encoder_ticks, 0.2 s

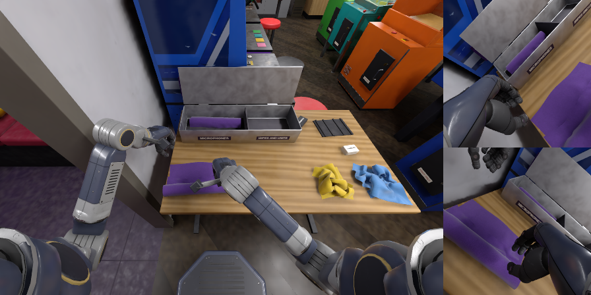R joints 22 14 -69 113 -8 -83 39, 403 14 92, 5 9 -99, 98 20 6, 22, tips 15 28 124, 21 65 125, 4 66 125, -13 66 122, -27 68 110. L joints 52 34 -55 111 33 -88 5, 487 200 157, 1 -3 -100, -96 28 -2, 22, tips 15 -28 125, 21 -66 126, 4 -66 126, -13 -66 121, -28 -68 110. Torso joints 605. Base. Head 0 52. Camera 108 1 659, 61 0 -79, 0 -100 0
2294,2211,1268,3338,1959,1099,2487,22,15,28,124,21,65,125,4,66,125,-13,66,122,-27,68,110,2638,2434,1419,3311,2425,1046,2100,22,15,-28,125,21,-66,126,4,-66,126,-13,-66,121,-28,-68,110,605,0,0,2048,2049,2640

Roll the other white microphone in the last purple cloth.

2310,2140,1228,3359,1847,1122,2496,22,15,27,124,21,66,125,4,66,125,-13,65,122,-27,68,110,2639,2452,1419,3319,2416,1057,2120,22,15,-27,125,21,-66,125,4,-66,125,-13,-65,122,-28,-68,110,605,0,0,2048,2049,2640
